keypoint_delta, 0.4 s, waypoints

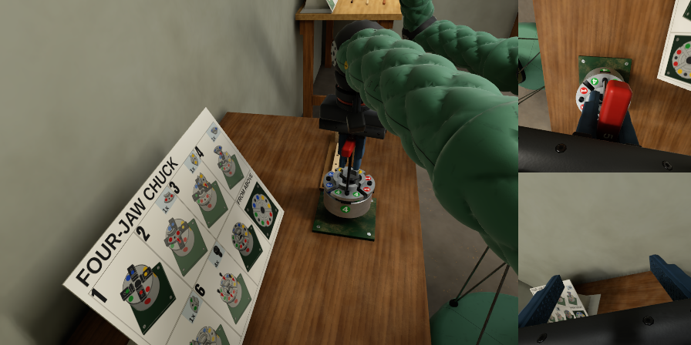R 175 108 996, -94 29 -15, -3 37 93, 110. L 139 412 548, 0 100 0, -90 0 43, 15. Camera 1416, -5 61 79, 100 8 0

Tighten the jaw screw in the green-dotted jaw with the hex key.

R500500500500501500499501500 L498500501514500474487500523
